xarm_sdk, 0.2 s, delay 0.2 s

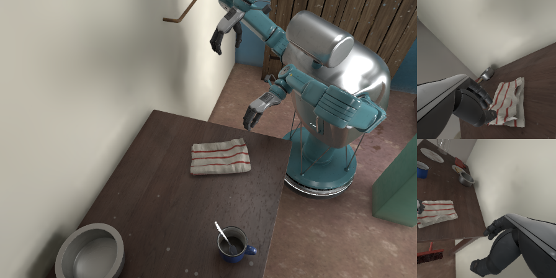R 500 -172 296, 0 0 -100, 100 0 0, 60, tips 15 9 124, 21 84 126, 4 84 125. L 529 56 110, 41 11 -91, -88 -24 -42, 15, tips 15 -32 124, 21 -62 125, 4 -62 125. Camera 925 627 903, -23 -58 -78, -90 43 -5
right.set_servo_cartesian([500.3, -171.8, 295.6, -179.8, -0.2, 90.1])
right.set_gripper_position(531)
right.move_thumb(15.0, 9.2, 124.2)
right.move_index(21.1, 83.8, 125.7)
right.move_middle(4.0, 84.4, 125.5)
left.set_servo_cartesian([529.3, 56.4, 110.1, -155.2, -0.1, -74.9])
left.set_gripper_position(130)
left.move_thumb(15.2, -32.1, 124.2)
left.move_index(20.9, -61.7, 125.3)
left.move_middle(3.9, -61.8, 124.9)

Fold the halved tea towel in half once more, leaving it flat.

right.set_servo_cartesian([500.3, -172.1, 295.7, -179.9, -0.2, 90.1])
right.set_gripper_position(530)
right.move_thumb(15.1, 9.3, 124.2)
right.move_index(21.0, 83.6, 125.6)
right.move_middle(4.1, 83.8, 125.5)
left.set_servo_cartesian([530.7, 68.5, 115.8, -157.1, 0.2, -76.3])
left.set_gripper_position(295)
left.move_thumb(15.2, -20.1, 124.2)
left.move_index(20.9, -72.7, 125.3)
left.move_middle(3.9, -72.8, 124.9)
